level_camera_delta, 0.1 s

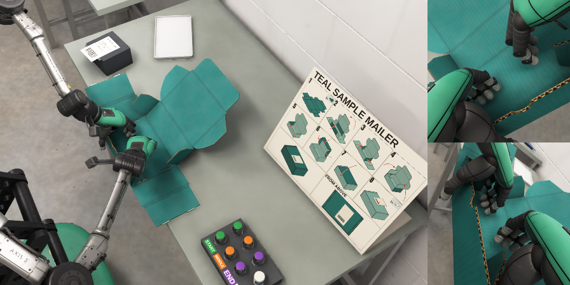R -227 1092 776, 1 98 18, 1 -18 98, 42, tips 15 18 124, 21 75 125, 4 75 125, -12 75 122, -27 77 109. L -305 1107 859, -8 99 -7, -85 -10 -52, 76, tips 15 0 125, 22 -95 125, 3 -88 124, -13 -86 121, -27 -88 109. Base. Camera 1947, -1 79 61, 100 1 0

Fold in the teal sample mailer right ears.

R475502509500497500498t501502500i500501500m500500500r500500500l500500500 L494514500498500506499t500499499i499503501m501498501r500500500l500500500 B500500500
